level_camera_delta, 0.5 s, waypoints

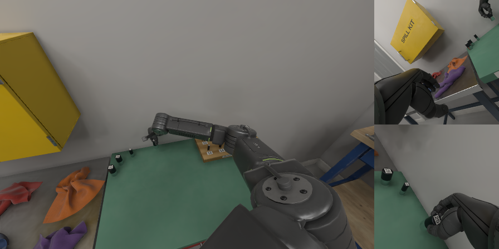R -164 534 503, 0 100 0, -57 0 82, 18, tips 13 23 104, 20 53 106, 5 54 105, -8 36 47, -18 35 43. L -335 563 -90, -32 87 38, 56 50 -67, 39, tips 13 -14 105, 18 -66 105, 3 -65 105, -11 -65 102, -23 -67 92. Base. Head -40 40. Camera 1463, 0 64 77, 100 0 0

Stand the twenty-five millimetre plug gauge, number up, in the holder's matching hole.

R698472553500548500485t502515496i499492497m500494498r500500500l500500500 L501500500500500500499t500500500i500500500m500500500r500500500l500500500 B500500500
